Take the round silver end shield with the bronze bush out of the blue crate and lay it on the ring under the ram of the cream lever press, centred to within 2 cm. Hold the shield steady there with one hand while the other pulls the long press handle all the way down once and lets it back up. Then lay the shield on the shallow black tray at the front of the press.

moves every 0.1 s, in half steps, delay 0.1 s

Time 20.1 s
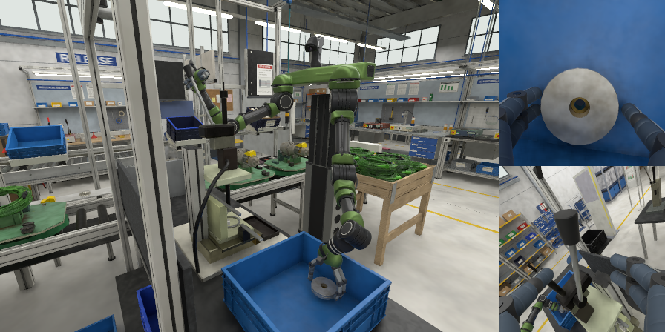C516 R438477548496529404409539515070t500456645i512543647m488543647e472538619 L567663431483597483438503579094t500556645i512445647m488445646e607583507

Lt500493500i500501500m500505500
Lt500495501i500503501m500503501
Lt500485500i500511501m500511501
Lt500476498i500519500m500519500
Lt500476497i500519499m500519499
Lt500474496i500521498m500522498
Lt500474497i500522498
hold
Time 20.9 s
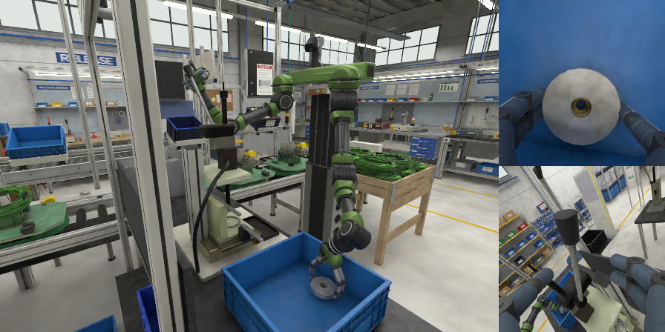C516 R438477547496529404409539515070t500456645i512543647m488543647e472538619 L567663431483597483438503579081t500549645i512450647m488451647e607583507

hold
L492496491500492500500
L482494479500482500500
L469492466500470500500
L461490457500462500500
L460490456498456501500
L461492457498452501500
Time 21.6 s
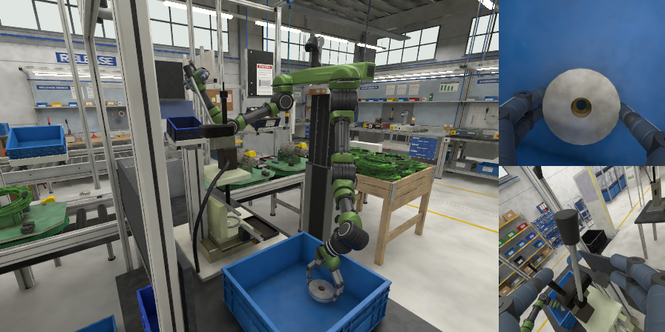C516 R438477547496529404409539515070t500456645i512543647m488543647e472538619 L563663425486597481427503568081t500549645i512450647m488451647e604580503

L465496462498450501500
L466498466498450501500
L469498466498452501500
L471500469498456501500
L475500474500462500500
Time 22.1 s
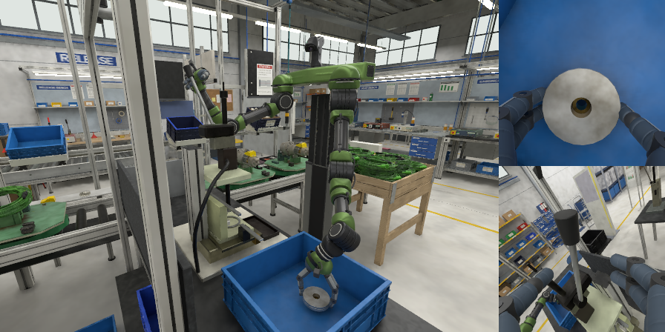C516 R438477547496529404409539515070t500456645i512543647m488543647e472538619 L556663417493597477409503540081t500549645i512450647m488451647e600577500

L480500480500468500500t500480498i500516499m500517499
Lt500493500i500505500m500506500
L495498497t500501500i500499500m500499500
Lt500502500i500498500m500498500
Lt500503500i500497500m500497500
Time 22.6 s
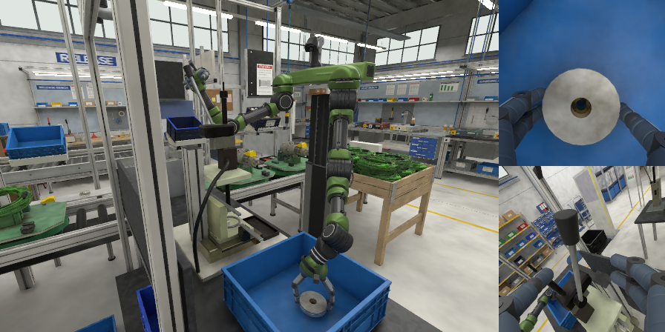C516 R438477548496529404409539515070t500456645i512543647m488543647e472538619 L553663414497597477403503524084t500550645i512449647m488449646e598575498

L501498502t500504500i500496500m500496500
Lt500509500i500493500m500493500
Lt500507500i500495500m500495500
Li500498500
hold
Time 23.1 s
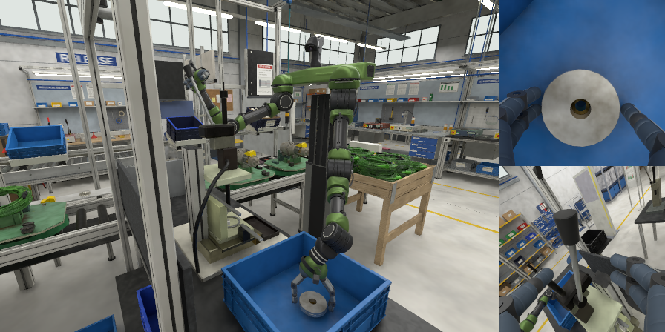C516 R438477547496529404409539515070t500456645i512543647m488543647e472538619 L552663413497597477403503524099t500559645i512442647m488442647e598575498

L501498504497498500500
L501498504489494499500
L500498503479490500500
L500498503467484502500
L500498506461482504500
L501498507457480502500
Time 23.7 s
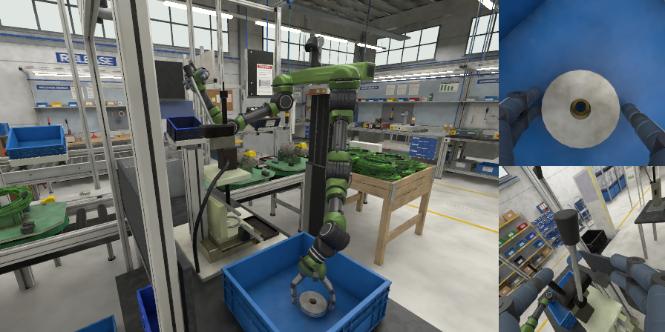C516 R438477547496529404409539515070t500456645i512543647m488543647e472538619 L552663413499594466402505518099t500559645i512442647m488442647e600582508

L498496507456480501500
L498496507456478501500
L498498504457478499500
L498498504460480500500
L498496504466484497500
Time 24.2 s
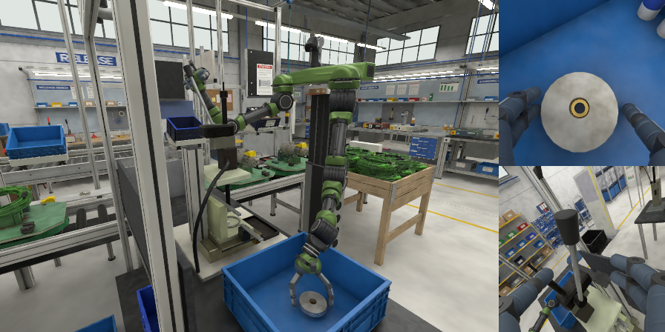C516 R438477548496529404409539515070t500456645i512543647m488543647e472538619 L552663413505580441400508502099t500559645i512442647m488442647e602589521

L501496504477490498500
hold
L503498503494498500500
hold
hold
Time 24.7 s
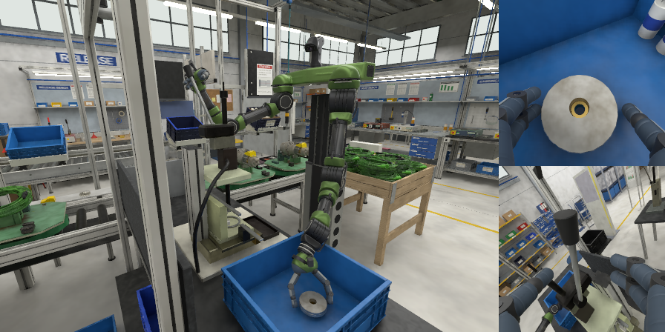C516 R438477548496529404409539515070t500456645i512543647m488543647e472538619 L552663413509572432400508495099t500559645i512442647m488442647e602590525

hold
hold
hold
L503500500
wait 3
Lt500494501i500504500m500504500
Lt500487501i500511500m500512500
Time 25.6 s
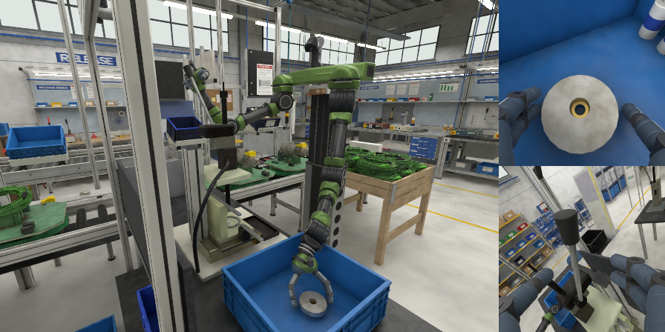C516 R438477548496529404409539515070t500456645i512543647m488543647e472538619 L552663413510572431400509495099t500559645i512442647m488442647e602590525

Lt500487500i500511500m500512500
Lt500489500i500511500m500512500
Lt500498500i500501500m500504500
Lt500488500i500506500m500512500
L501498502t500478498i500513500m500519500
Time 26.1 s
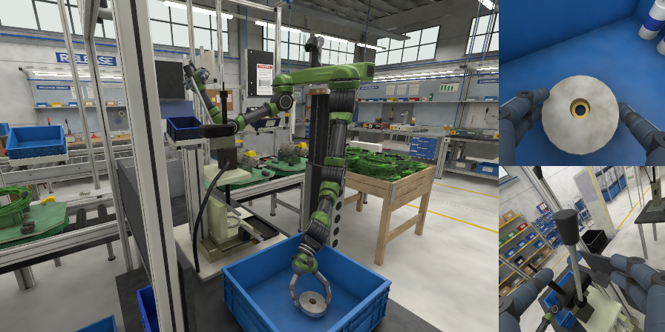C516 R438477548496529404409539515070t500456645i512543647m488543647e472538619 L552663413510572431400509495082t500549646i512452647m488449646e602590525

Lt500475497i500516499m500521499
Lt500473496i500516499m500527498
Lt500474496i500515498m500530497
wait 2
L501482502
L501464502
L503436500
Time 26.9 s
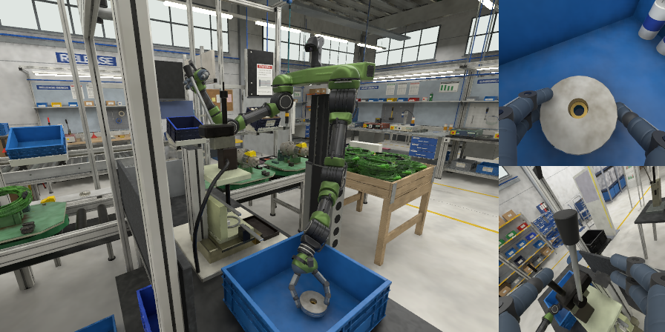C516 R438477547496529404409539515070t500456645i512543647m488543647e472538619 L552662413510572431400509495076t500546645i512457647m488448647e602591525

L504416499503498503500
L511408491512492505500
L516412481523484509500
L521426472532478512500
L524442466539474514500
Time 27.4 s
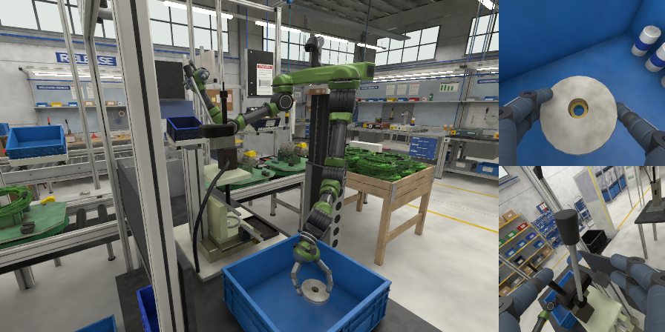C516 R438477548496529404409539515070t500456645i512543647m488543647e472538619 L553647412510577437401506491076t500546645i512457647m488448647e603590524

L525452465540474516500
L527454464540474516500
L527456467540474516500
L528456468540474516500
L528456468541474515500
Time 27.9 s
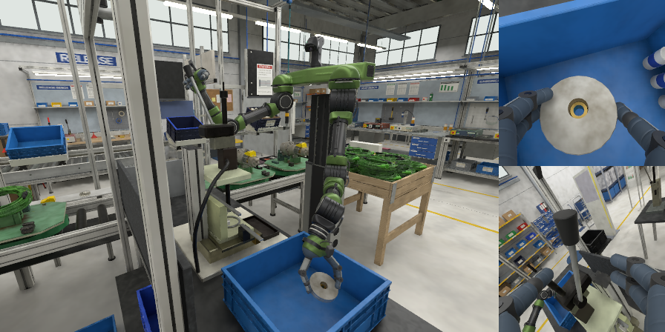C516 R438477547496529404409539515070t500456645i512543647m488543647e472538619 L558639405510592462403500474076t500546645i512457647m488448647e601584510

L528458468540474513500
L525460468537474513500
L523462472534476513500
L520468477529480512500
L517472483523486509500
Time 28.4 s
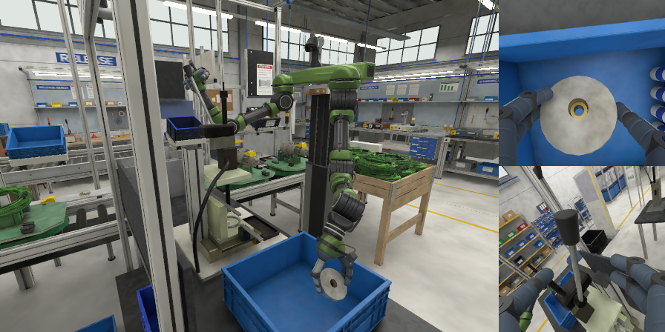C516 R438477547496529404409539515070t500456645i512543647m488543647e472538619 L563632399505599489409500458076t500546645i512457647m488448647e601573495

L512480490514490507500
hold
hold
L501494502500500500500
L500496503
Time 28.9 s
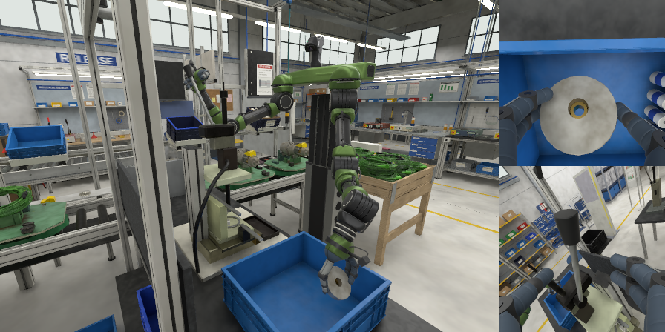C516 R438477547496529404409539515070t500456645i512543647m488543647e472538619 L564629397502600497412500453076t500546645i512457647m488448647e601570491

hold
L501496502t500476497i500514499m500525498
L506496495t500480498i500511499m500522499
L512496487t500482498i500510499m500521499
L518496482t500483498i500508499m500520499
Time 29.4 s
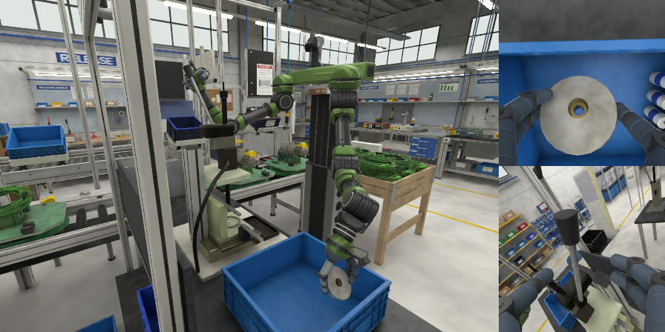C516 R438477547496529404409539515070t500456645i512543647m488543647e472538619 L565630396502600497412501453077t500546645i512457647m488448647e601569490

L520494477t500485499i500507499m500519499
L520496477m500518499
L519494476t500486499
L520496477i500506499m500519499
L520494477t500487500i500506500
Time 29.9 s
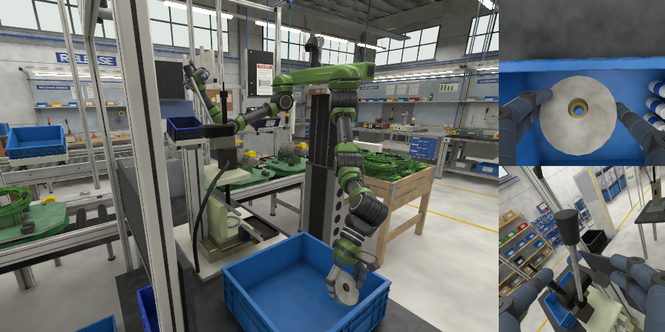C516 R438477547496529404409539515070t500456645i512543647m488543647e472538619 L568630391502600497412501453077t500546645i512456646m488447646e602564485

L522496476
L520494475
L522496473t500487500i500506500m500517500
L520496475t500488499
L520496475
